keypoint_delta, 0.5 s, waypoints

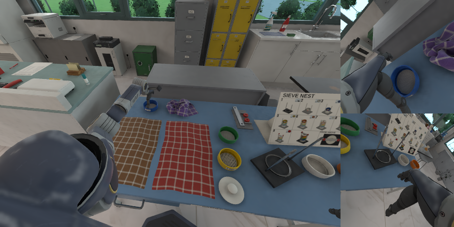R 479 493 9, 0 100 0, 64 0 76, 96, tips 15 -12 123, 21 106 124, 4 106 125, -13 107 122, -28 104 102. L -144 578 704, 0 100 0, -8 0 -100, 96, tips 15 36 107, 21 -130 107, 4 -129 108, -13 -130 105, -30 -123 86. Base. Head 30 45. Camera 1445, 0 71 71, 100 0 0

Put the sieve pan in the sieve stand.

R500500500 L499532499500500502500499502t500495505i500508507m500506506r500509507l501504505 B500500500 E499501
